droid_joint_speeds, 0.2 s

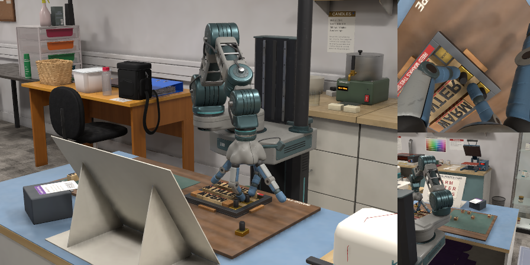R joints 14 -69 37 93 -3 50 58, 461 317 56, -2 2 -100, 100 -1 -2, 24, tips 0 -22 158, 121 0 141, 0 21 158, -121 0 141. Torso joints 571. Base. Camera 1594 1189 585, -71 -66 -24, -68 73 -1

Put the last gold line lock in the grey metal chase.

[-0.04, 0.06, -0.07, -0.07, -0.01, 0.14, -0.01, 0.83, 0.000, 0.000, 0.000, 0.004, 0.000, -0.005, 0.000, 0.007, 0.000, 0.000, 0.000, 0.000, 0.000, 0.000, 0.000, 0.00]
